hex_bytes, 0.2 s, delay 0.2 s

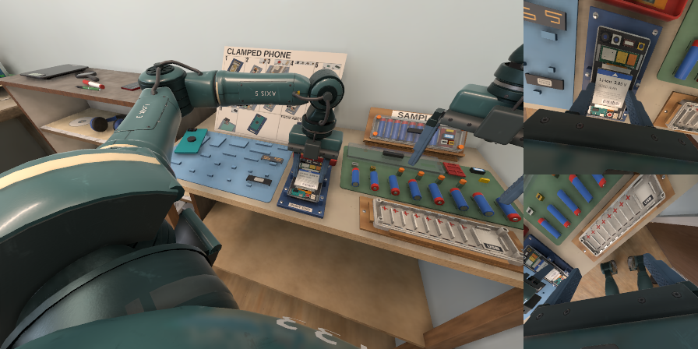R 309 205 244, 0 100 0, 67 0 -74, 110. L 120 331 396, 0 100 0, 94 0 -35, 54. Base. Head 48 40. Camera 380, 0 64 77, 100 0 0

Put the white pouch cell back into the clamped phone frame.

800800800800800800000800800800800800800BA4800800800800800
